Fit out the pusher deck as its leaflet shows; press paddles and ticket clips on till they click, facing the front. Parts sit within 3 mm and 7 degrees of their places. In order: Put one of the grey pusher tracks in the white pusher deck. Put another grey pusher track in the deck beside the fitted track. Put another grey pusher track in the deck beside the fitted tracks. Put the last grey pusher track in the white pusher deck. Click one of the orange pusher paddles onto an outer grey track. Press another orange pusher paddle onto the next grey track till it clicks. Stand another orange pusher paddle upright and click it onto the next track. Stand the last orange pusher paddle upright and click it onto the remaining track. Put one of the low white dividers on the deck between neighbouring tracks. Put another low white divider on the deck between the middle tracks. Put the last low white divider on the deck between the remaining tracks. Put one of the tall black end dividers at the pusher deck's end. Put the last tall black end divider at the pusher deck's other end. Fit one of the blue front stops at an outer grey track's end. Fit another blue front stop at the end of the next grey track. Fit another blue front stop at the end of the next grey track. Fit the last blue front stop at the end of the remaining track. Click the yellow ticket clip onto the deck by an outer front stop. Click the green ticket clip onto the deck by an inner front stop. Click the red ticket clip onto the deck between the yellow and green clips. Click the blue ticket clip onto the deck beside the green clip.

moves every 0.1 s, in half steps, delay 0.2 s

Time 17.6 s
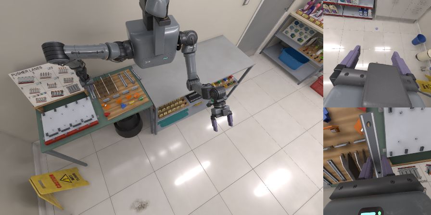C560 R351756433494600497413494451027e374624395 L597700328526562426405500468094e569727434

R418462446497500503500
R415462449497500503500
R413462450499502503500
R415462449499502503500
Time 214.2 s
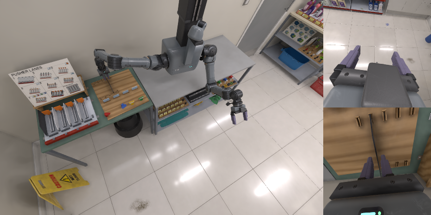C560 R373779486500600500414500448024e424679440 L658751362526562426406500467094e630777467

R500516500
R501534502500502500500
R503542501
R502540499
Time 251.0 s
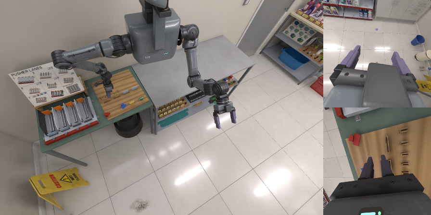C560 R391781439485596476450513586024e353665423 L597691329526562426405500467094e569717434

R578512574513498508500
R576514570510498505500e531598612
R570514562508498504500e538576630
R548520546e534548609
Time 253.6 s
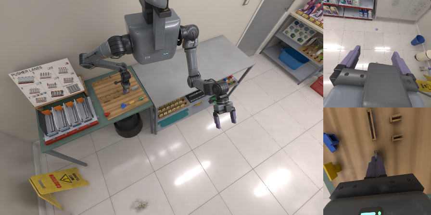C560 R416800462479597487448500586003e364697459 L597691329526562426405500467094e569718434

R500496500 L500496500
R500484500e500486500 L500486500e500484500
R500470500e502468499 L500470500e499468503
R500458500e500458500 L500456500e500458500
R503450501e498458501 L500450500e503456495
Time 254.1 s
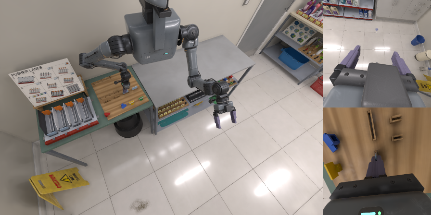C560 R416797462479597487448500586003e364693459 L597688329526562426405500467094e569714434

R500450500e498458501 L500452500e503456495
R500458500e500460500 L500458500e502458499
R500462500e500460500 L500462500e500460500
R500462500e500460500 L500462500e498460501
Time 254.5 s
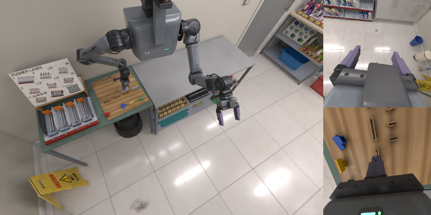C560 R416786462479597487448500586003e364684459 L597677329526562426405500467094e570704433

R500460500e500460500 L500460500e500460500
R500462500e500460500 L500462500e501462502
R500470500e502462499 L500470500e497466505
R500484500e502476499 L500484500e495478506
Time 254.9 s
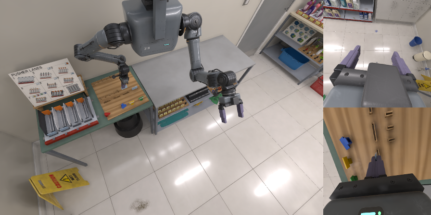C560 R416778462479597487448500586003e364675459 L597668329526562426405500467094e570695433

hold
hold
hold
hold
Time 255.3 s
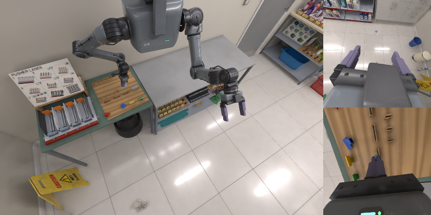C560 R416775462479597487448500586003e365672459 L597666329526562426405500467094e569693434

R494480495 L500500500
R486462488
R465466467
R444480446
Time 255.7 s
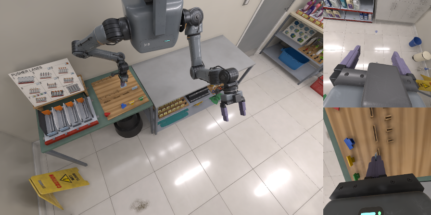C560 R414771461479597487449500586003e363669457 L597666329526562426405500467094e569693434

R431488433500502500500
R426494431
R426498429
R426500429
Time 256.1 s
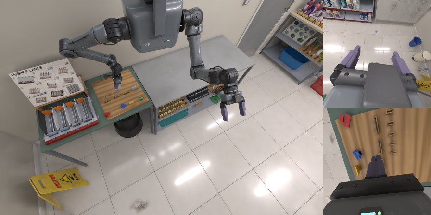C560 R400768447478597487449500586003e354653438 L597666329526562426405500467094e569693434

R424504431502502499500
R424504430
R426504429
R424504430500502500500
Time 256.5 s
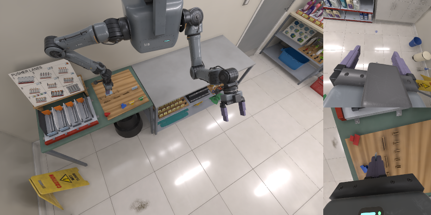C560 R383768431478597487450500586003e353638420 L597666329526562426406500467094e569693434

R424504430500504500500
R426504429
R427504428
R426504431
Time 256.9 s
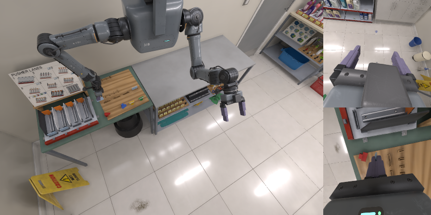C560 R366769415478597488451500587003e355629412 L597666329526562426405500467094e569693434

R426504429500502500500
R426504429
R426506429
R426508431500502500500
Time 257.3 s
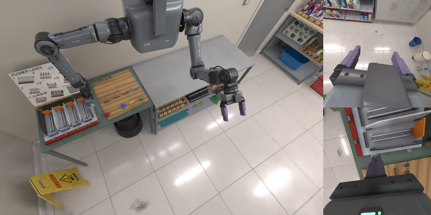C560 R349770399478597488452500588003e356627410 L597666329526562426405500467094e569693434

R426512431
R426516429
R428526430
R432536437
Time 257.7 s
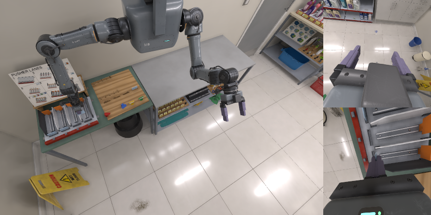C560 R333773383479597489453500588003e355633413 L597666329526562426405500467094e569693434

R448552453499502503500
R467562468
R487562485
R496550495
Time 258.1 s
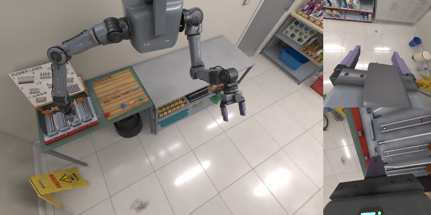C560 R321784373478597489454500589003e358655419 L597666329526562426405500467094e569693434

R500528500
hold
hold
hold
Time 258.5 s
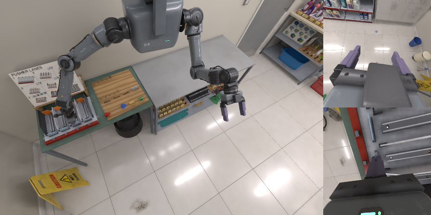C560 R320791372478597488454500589003e362664418 L597666329526562426405500467094e569693434

R500510500502500499500
R502520499
R504524501
R501520502500498500500
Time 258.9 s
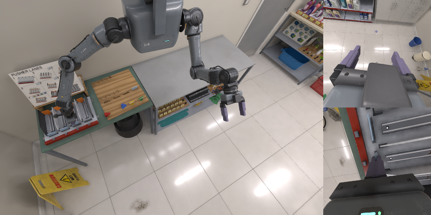C560 R320793372478597489454500589003e364667417 L597666329526562426405500467094e569693434

R500516500
R500514500
hold
R500502500
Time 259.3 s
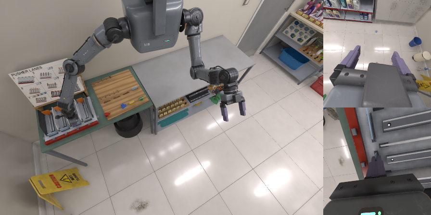C560 R321797372478597489453500588003e368671416 L597666329526562426405500467094e569693434

hold
hold
R500502500500500500521
hold
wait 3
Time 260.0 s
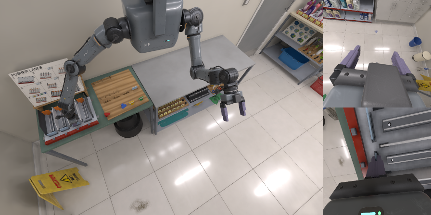C560 R320797372478597489453499588010e368672416 L597666329526562426405500467094e569693434

hold
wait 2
R500476500
R501450502
R502428508
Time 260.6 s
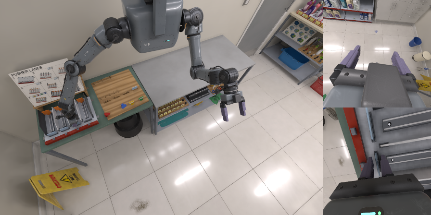C560 R321797372478597489453500588024e366669417 L597665329526562426405500467094e569693434

R518420517
R543432537501500497500
R565450555
R580472567503500495500
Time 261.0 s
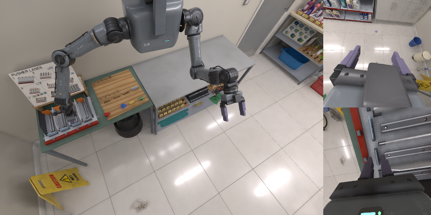C560 R323781375477597489453500588024e355646418 L597666329526562426405500467094e569693434

R581486573504500492500
R581496573
R579500572503498495500
R581506571504498492500
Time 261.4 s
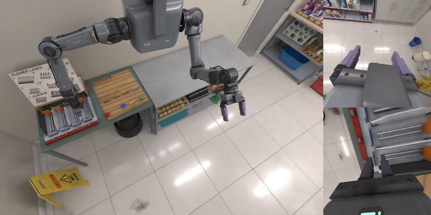C560 R341775390481598490453499588024e355632413 L597666329526562426405500467094e569693434

R581508571
R581510571503498495500
R581510571503498495500
R578508570503498495500
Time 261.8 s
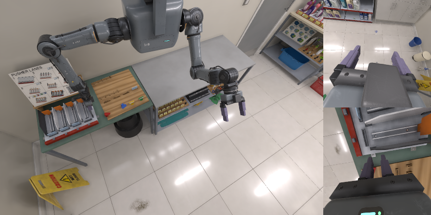C560 R359776406484598492452499588024e355633414 L597666329526562426405500467094e569693434

R581508571503498495500
R580508569503498495500
R579508572505500494500
R581508571503500495500
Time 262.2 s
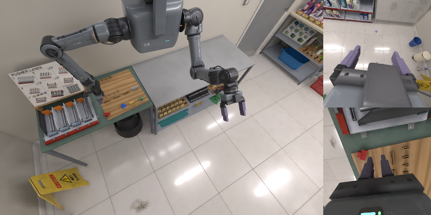C560 R377778422488599494451499587024e354639420 L597666329526562426405500467094e569693434

R580508569503498495500
R579510572503498495500
R580508569503500495500
R581508571503498495500
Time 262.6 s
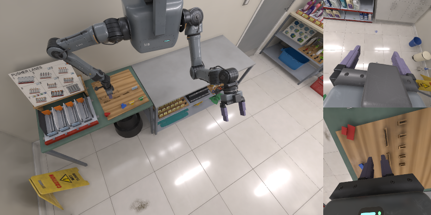C560 R395780438492600496450499587024e354649430 L597666329526562426405500467094e569693434

R580508569502498493500
R581508571
R579508572503500495500
R581510571503498495500
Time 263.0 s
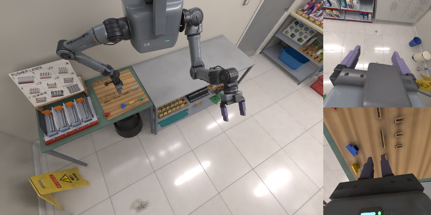C560 R413782454496600498449500586024e357662444 L597666329526562426405500467094e569693434

R578510568501498496500
R573512565501500497500
R563514556501500497500
R545524536
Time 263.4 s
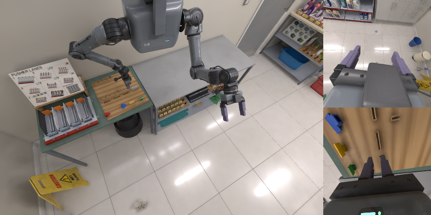C560 R431784469499600500449500586024e366674458 L597666329526562426405500467094e569693434

R523530520
R508520506
R501506502
hold
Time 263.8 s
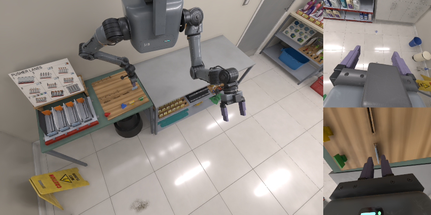C560 R439789477500600500449500586024e372680464 L597666329526562426405500467094e569693434

hold
hold
R502516499
R502534499501500502500
R502542499
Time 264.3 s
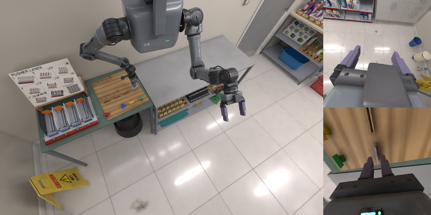C560 R439790477500600500449500586024e372680464 L597666329526562426405500467094e569693434

R502540499
R500530500
R500522500
hold
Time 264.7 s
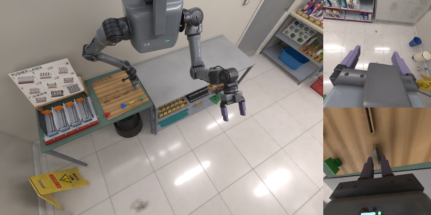C560 R439799477499600500449499586024e376684465 L597666329526562426405500467094e569693434

hold
hold
R500500500500500500476
R500502500
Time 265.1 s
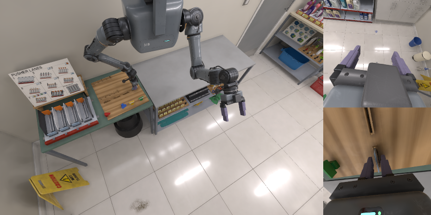C560 R439801477499600500449499586024e377684465 L597666329526562426405500467094e569693434

hold
hold
hold
hold
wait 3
